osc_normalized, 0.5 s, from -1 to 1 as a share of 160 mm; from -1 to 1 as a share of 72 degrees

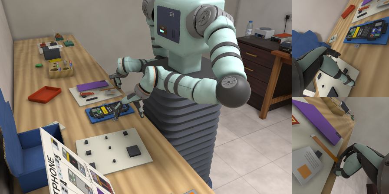R 248 -230 5, 0 -7 -100, -2 -100 7, 9, tips 15 24 91, 14 55 92, 5 36 62. L 340 161 74, 0 0 -100, -88 48 0, 81, tips 13 10 103, 17 -87 105, 3 -89 105. Base. Camera 625 878 585, -39 -78 -49, -89 45 -1

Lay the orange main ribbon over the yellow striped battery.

[0.008, 0.008, -0.014, 0.050, 0.001, -0.025, 0.79, 0.000, 0.000, 0.000, 0.000, 0.000, 0.000, 0.000, 0.000, 0.000, 0.000, 0.000, 0.000, 0.000, 0.000, 0.000, -0.99, 0.000, 0.000, 0.000, 0.000, 0.000, 0.000, 0.000, 0.000, 0.000, 0.000, 0.000, 0.000]
